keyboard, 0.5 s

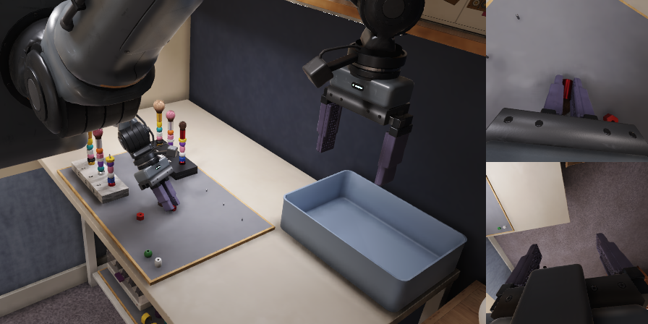R 176 306 573, 0 100 0, 63 0 -78, 94. L -141 763 1086, 51 81 -28, -49 0 -87, 17. Base. Camera 792, 4 49 87, 100 -7 0

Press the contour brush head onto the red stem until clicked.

L> a3 r14 j1 x17
